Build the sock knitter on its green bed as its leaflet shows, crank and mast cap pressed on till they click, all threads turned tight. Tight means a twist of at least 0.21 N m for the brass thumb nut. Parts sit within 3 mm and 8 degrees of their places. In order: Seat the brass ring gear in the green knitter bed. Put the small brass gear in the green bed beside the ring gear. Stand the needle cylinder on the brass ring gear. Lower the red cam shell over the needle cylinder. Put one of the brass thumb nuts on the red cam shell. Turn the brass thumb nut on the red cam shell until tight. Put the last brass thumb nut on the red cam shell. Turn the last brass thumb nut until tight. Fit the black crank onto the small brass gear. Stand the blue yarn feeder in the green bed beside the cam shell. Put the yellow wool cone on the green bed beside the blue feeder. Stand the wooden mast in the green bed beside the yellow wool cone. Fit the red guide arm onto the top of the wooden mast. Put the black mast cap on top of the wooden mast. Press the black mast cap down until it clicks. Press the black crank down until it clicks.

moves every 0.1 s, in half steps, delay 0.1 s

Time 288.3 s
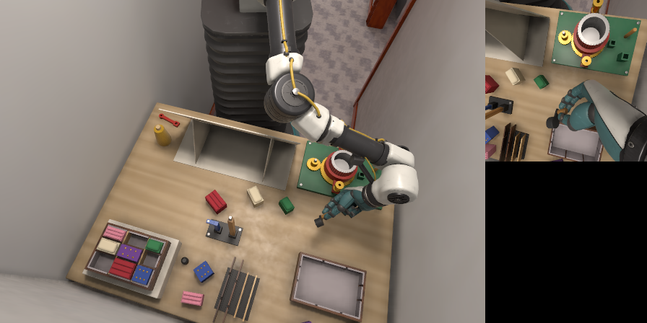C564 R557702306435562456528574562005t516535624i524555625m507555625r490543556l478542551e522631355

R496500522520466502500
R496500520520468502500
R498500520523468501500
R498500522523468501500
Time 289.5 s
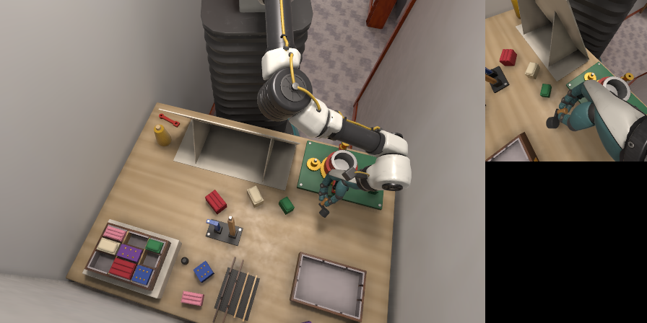C564 R558706319469584455470536588005t516535624i524555625m507555625r490543556l478542551e519626352

R498498533523470499500
R498500533521472498500
R499498523515482498500
hold
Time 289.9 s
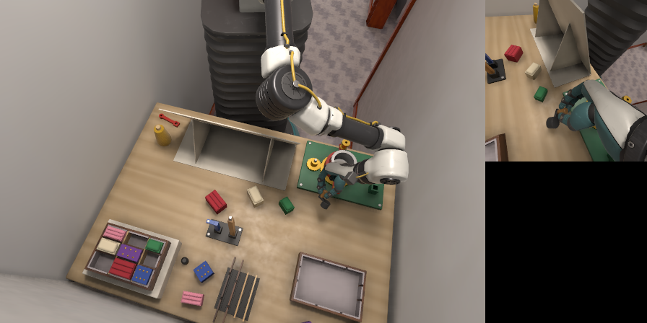C564 R558707325479591464452523585005t516535624i524555625m507555625r490543556l478542551e518624352

hold
hold
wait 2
R497496503
hold
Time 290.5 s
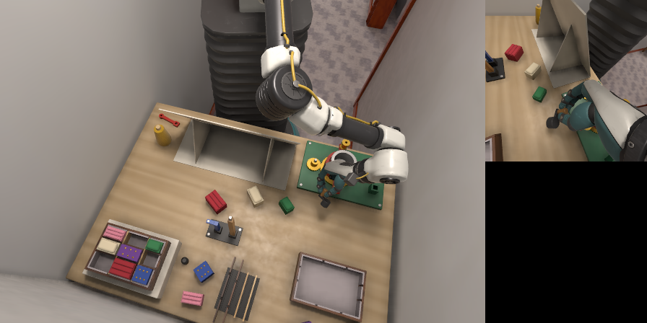C564 R558707325479591465451522585005t516535624i524555625m507555625r490543556l478542551e518624352

hold
hold
R497496516509486498500
R497498530520474498500t500516495i499498500m498489494
R498498541524468497500
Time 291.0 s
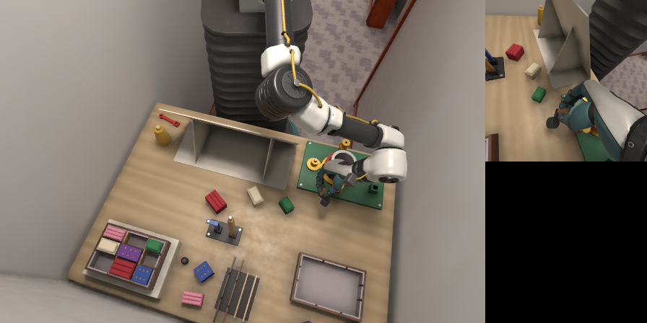C564 R558707327482593468446518582005t516535624i524555625m507555625r490543556l478542551e518623351

R498498543526470497500
R495498544526470495500i499496498
R495498544528472496500
R495498544528472496500
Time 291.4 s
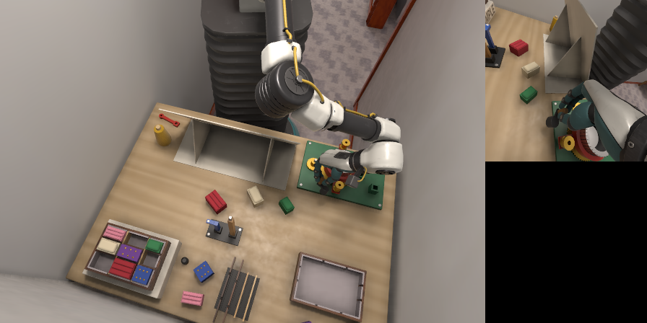C564 R557708336490598482430506571004t516535624i524556625m506554624r490543556l478542551e518619351

R494498548528472496500
R491496550528472496500
R491494552528472496500
R490494553528474496500
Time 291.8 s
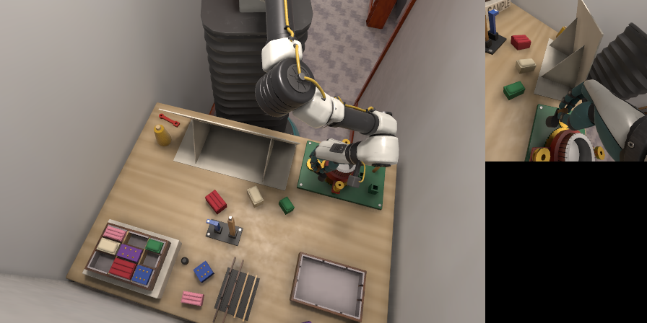C564 R557708346495600501417495556004t517535624i524556625m506554624r490543556l478542551e518617350

R490494555528474496500t498515495m500490495
R488494555530474497500
R488494555530476497500
R488498547524482497500
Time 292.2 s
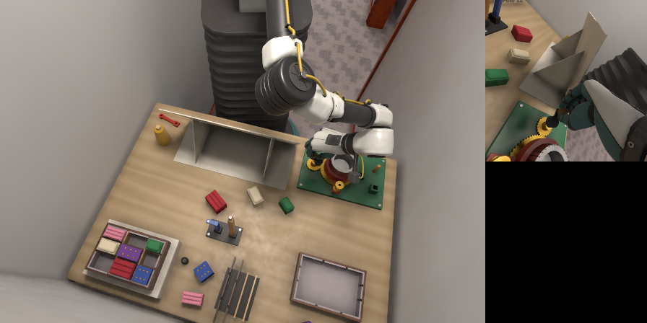C564 R554708360495597523407487535005t516535625i524556625m506555624r490543556l478542551e518616350

R492506533518486497500
R495518517
R500526508504498499500
R499518504
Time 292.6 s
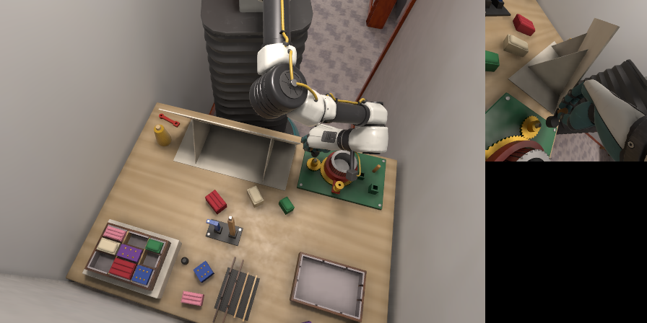C564 R553711364495595531405486528005t516535625i524556625m506555624r490543556l478542551e514626353

hold
Rt497515494
hold
hold
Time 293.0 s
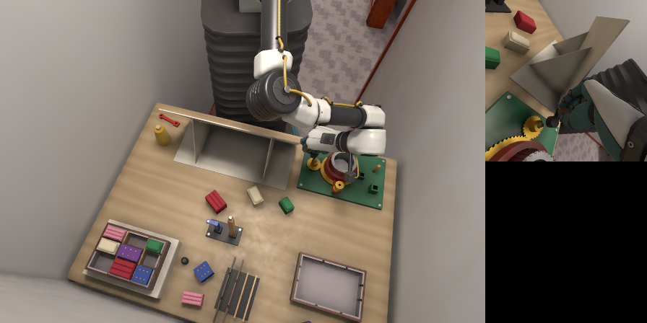C564 R553712364495595531405486528005t516535624i524555625m506555624r490543556l478542551e514628353

hold
R502498501
hold
hold
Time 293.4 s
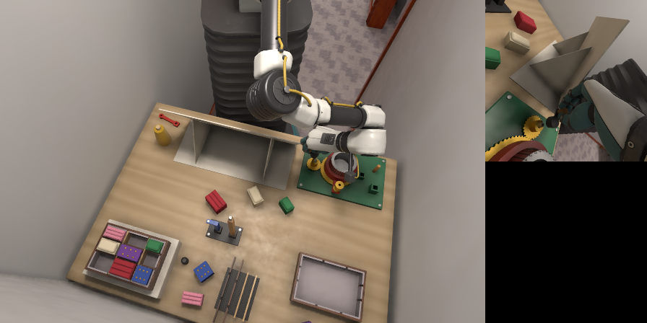C564 R553713364495595531405486528005t516535624i523555625m506555624r490543556l478542551e514629354

hold
R501496496495500496500
R503496490492498491500
R503496489491498489500
R505498491492498491500
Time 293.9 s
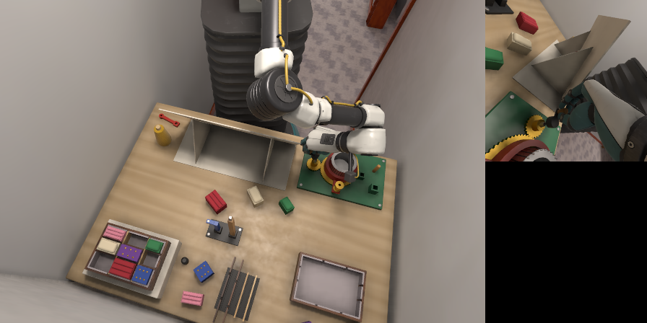C564 R553713362499596528404491528005t516535624i523555625m506555624r490543556l478542551e515622351

hold
hold
hold
R498498501498498499500
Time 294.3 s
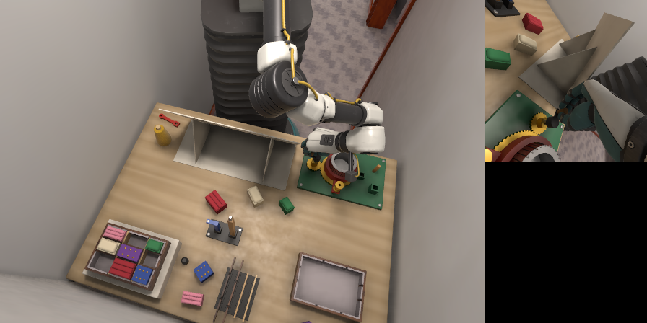C564 R554713361501597525404494527005t516535624i523555625m506555624r490543556l478542551e515620351

R498502501499496498500t496516494i500497499
R499506502
R499508502
R499508502t496511497i499498500m499493497
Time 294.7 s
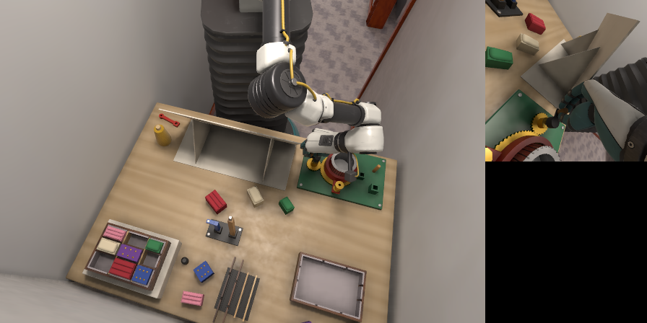C564 R554714361502597525403495526005t515535624i524555625m506555624r490543556l478542551e515621351

R499506502
R501504502
R501500502t497511496m500492496
hold
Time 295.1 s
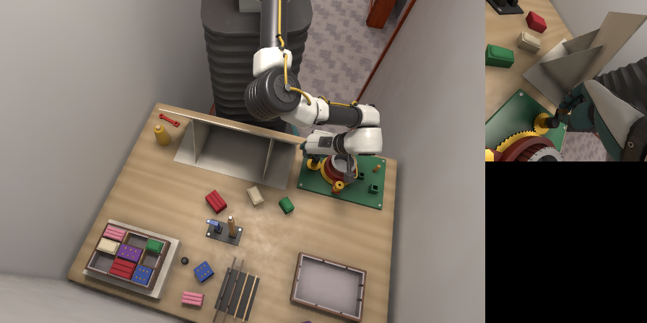C564 R554716361502597525403495526005t514535625i524555625m506555625r490543556l478542551e513626353

hold
R501498502501504502500
R501502502503506503500
R502504501504508501500
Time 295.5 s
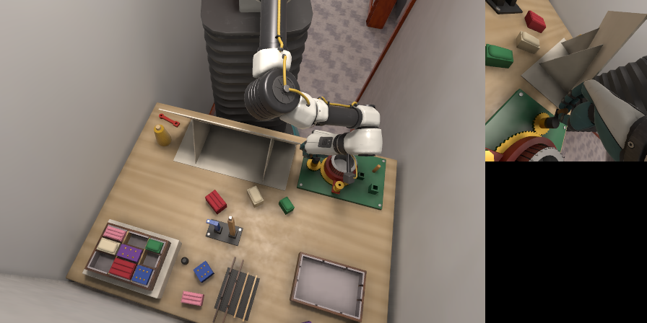C564 R554716361501597525404494527005t514535624i524555625m506555625r490543556l478542551e513627353

R500502500504508501500
hold
R501498502
hold
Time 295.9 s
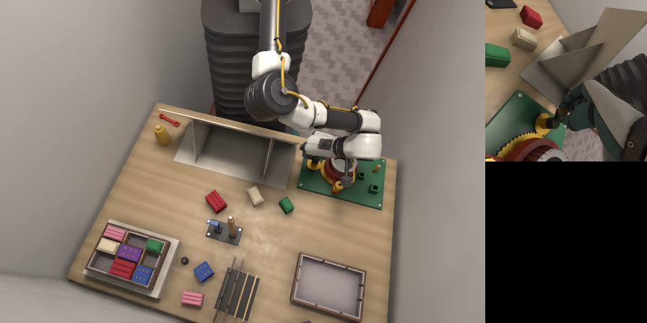C564 R554717361501596527405493531005t514535624i523555625m506555625r490543556l478542551e512629354

hold
Rt499509497m500494497
Rt499503499i500499500m500498499
Rt500499500i500501500m500501500
Rt500497500i500503500m500503500
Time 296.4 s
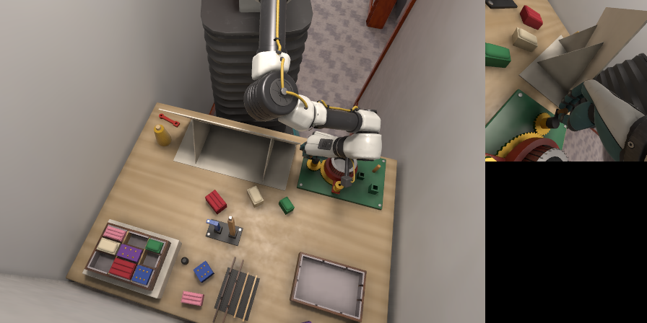C564 R554717361501596527405493531006t515534624i524555626m506556625r490543556l478542551e512630354

Rt500495500i500505500m500505500
Rt500491500i500512500m500511500r500500503l500498504
Rt500495500r500499503l500499503
Ri500506500m500505500r500498507l501498506
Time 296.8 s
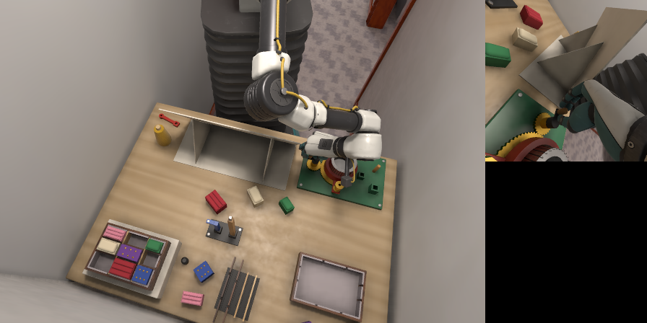C564 R554717361502596527405493531017t515529625i524561626m506562625r490543556l478542551e512630354

Rr500499504l500499503
Rr500500504l500500503
Rr500500502l500500502
hold
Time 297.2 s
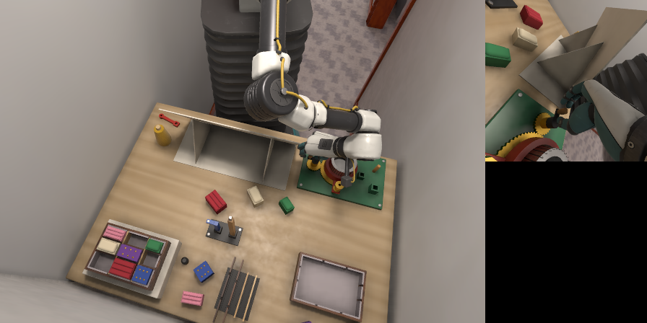C564 R554717361502596527405493531025t515526624i524567626m506567625r490541563l478540557e512630354

Rr500500502
Rl500500501
Rr500500502
R499494502r500499501
R499480502
R504464501498502499500t500501500i500499500l501499501
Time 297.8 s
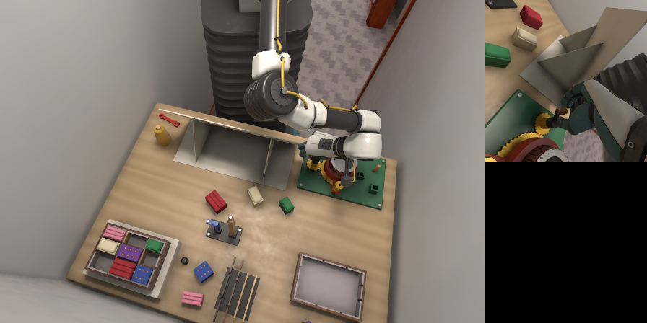C564 R554717361502596527405493531025t515526624i524567626m506567625r490540566l478540559e512629354

R518454503492506500500
R534452504486512498500
R551460503478518496500
R561468499472522496500
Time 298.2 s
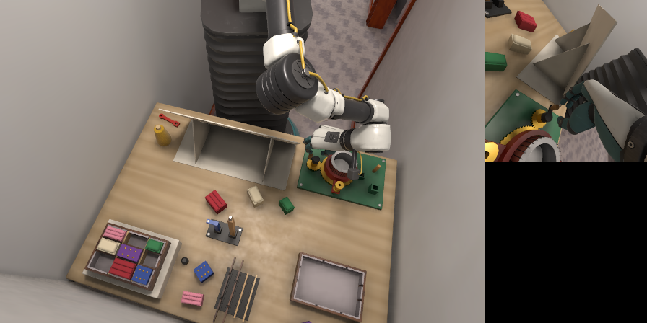C564 R560708361505598518408498539024t515527624i524566626m506566625r490540566l479539560e521611349

R561474498472526496500
R557474496473526494500
R554472495473526492500
R554470495471528491500
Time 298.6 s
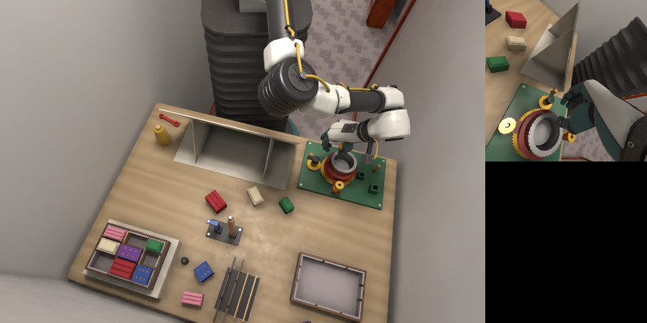C564 R571704359509600499415508552024t515527624i524566626m506566625r490540566l479539560e520617350

R551470497473528492500
R547470495473528492500m500499500
R545470495476530491500
R541470496476530491500
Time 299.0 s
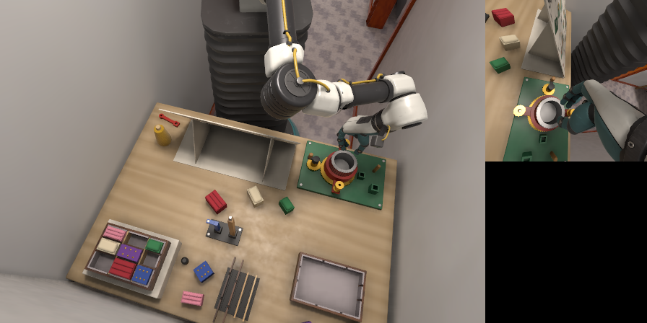C564 R581698357512597478428524565024t515527624i524566626m506566625r490540566l479539560e521622351

R539470495478530489500
R537468496478530489500
R537468496478532489500
R534468500480532490500t500501500
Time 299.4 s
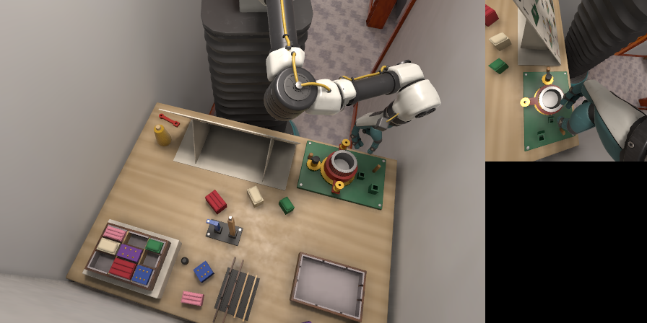C564 R589692355512591460446540574024t515527624i524566626m506566625r490540566l479539560e522626352

R530470498481532488500
R528470498481532488500
R526470497483534487500
R525470499485534487500
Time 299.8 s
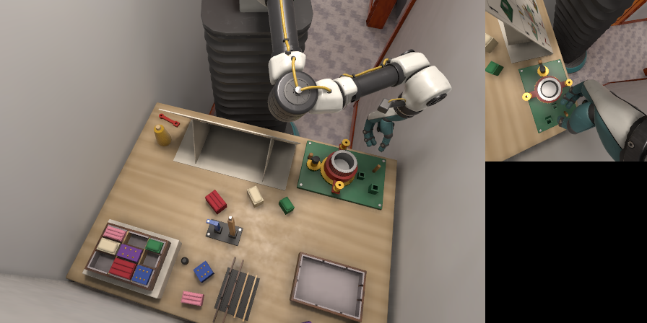C564 R595686353508584446468553578023t515528624i524566626m506566625r490540566l479539560e524630354

R523472499485534487500
R523474501485534487500
R520472502488534486500
R518472503488534486500i500499500
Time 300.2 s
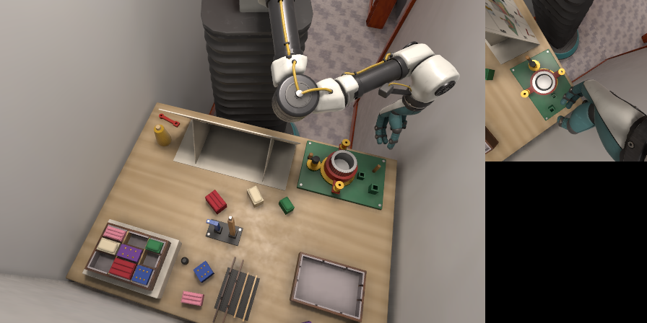C564 R600680352501577436496564577023t515528624i524566626m506566625r490540566l479539560e527635357

R516474501488534486500
R514478502489536486500
R514478502490534484500
R511478503490534484500
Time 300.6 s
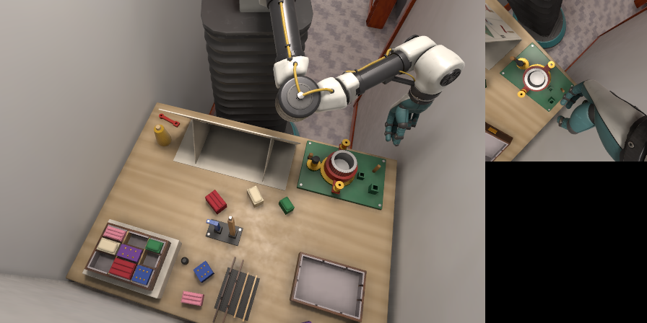C564 R603675352492573432518568571022t515528624i524565626m506566625r490540566l479539560e528637358

R511480503492534485500
R511480505492536485500
R509482505492536485500
R509484505493534483500
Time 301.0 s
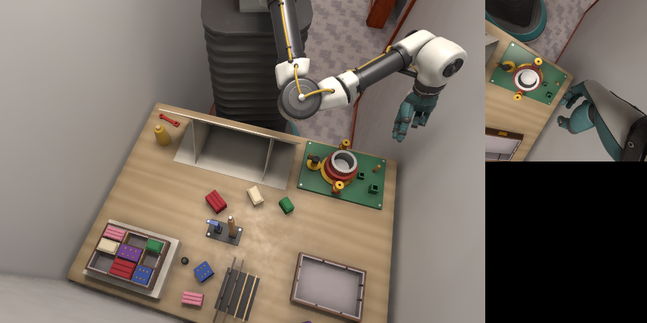C564 R604672352483570431542569559022t515528624i524565626m506566625r490540566l479539560e530640360

R507484504494534484500
R507486506494532484500
R505490506497522491500
hold
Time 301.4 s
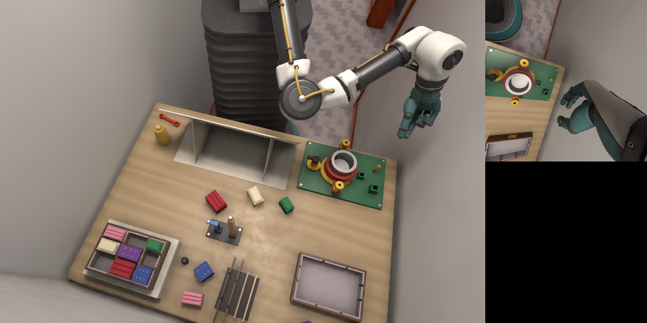C564 R605669353475570433562565544022t515528624i524565626m506566625r490540566l479539560e531643361

hold
hold
R501494502498514493500
R503492505496528486500
R504490507497534482500
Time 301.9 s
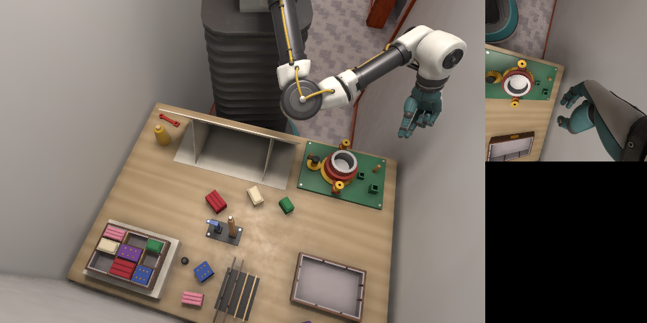C564 R606669353472570435567563539022t515528624i524565626m506566625r490540566l479539560e532645363

R504492507497534482500
R502494507497536482500
R502496507497536482500
R502496507497534482500
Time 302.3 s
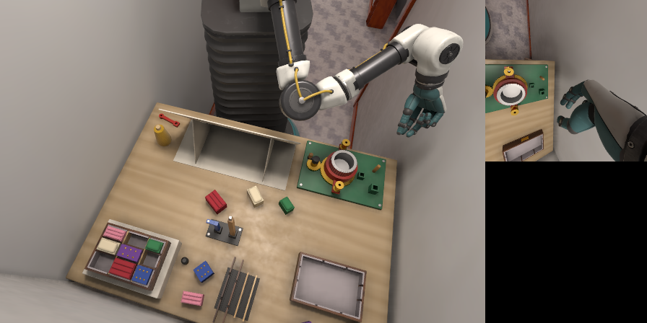C564 R606668354466573440581555521022t515528624i524565626m506566625r490540566l479539560e532646364

R502498509497534482500
R500500508499534483500
R498502508499534483500t500501500i500499500
R496504505497534482500m500499500
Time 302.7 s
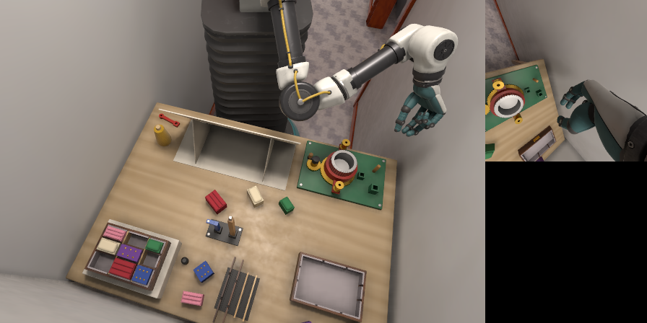C564 R606668355462577448590545500022t515528624i524565626m506566625r490540566l479539560e532650367

R496506507498536480500
R496506507499534481500
R496508507499534481500
R494510507499534483500
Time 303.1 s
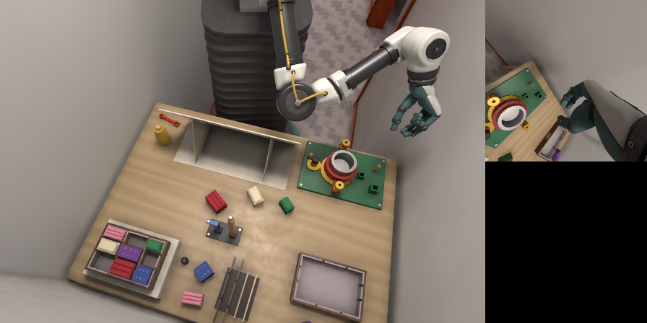C564 R605670357461582459591531474020t515529624i524564626m506565625r490540566l479539560e530654369

R493512508499534483500
R491514508499534481500
R489518507499534481500
R486520504498534480500
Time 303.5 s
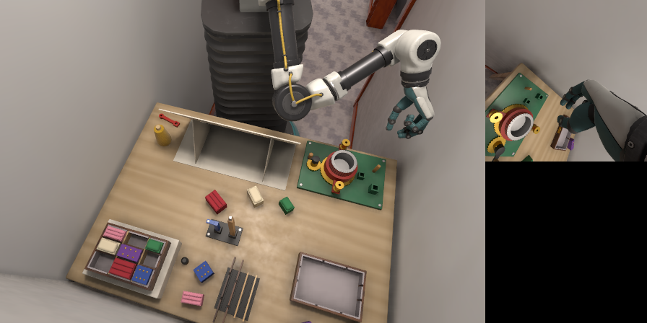C564 R604673358462587467587520454020t515529624i524564626m506565625r490540566l479539560e528657372

R484522506497534482500
R482522505499534483500
R479524506499534483500
R477528506498534480500
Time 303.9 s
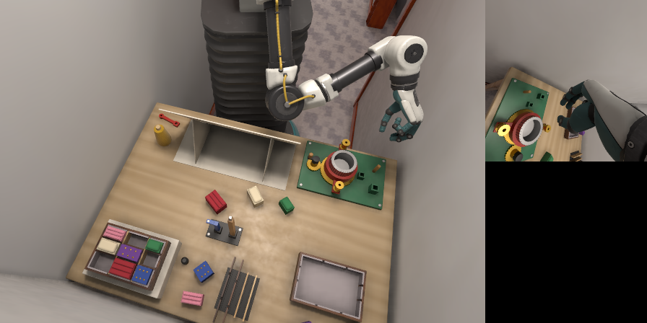C564 R600678359467591475575509434020t515529624i524564626m506565625r490540566l479539560e524660375

R473532507497534482500
R469534505497536482500
R465536504497536482500
R461538505497534482500
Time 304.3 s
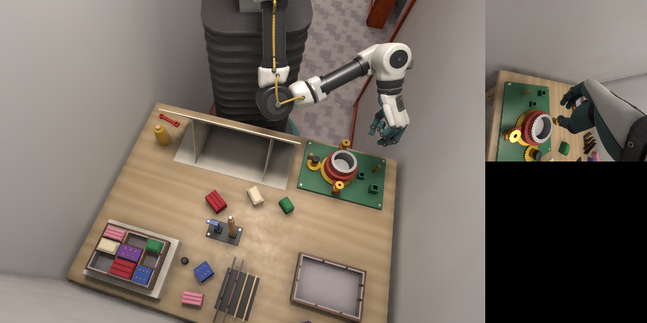C564 R595685360474595481556499417020t515529624i524564626m506565625r490540566l479539560e518664379

R455540503494534484500
R446542505494534484500
R438548504494536486500
R429550506494536486500
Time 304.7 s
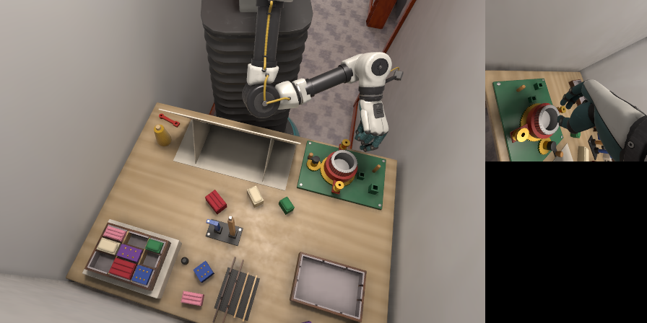C564 R586694360482597483534490406020t515529624i524564626m506565625r490540566l479539560e508666383

R421552506491536487500
R415550506491534489500
R417546504492530491500
R434534505495520496500
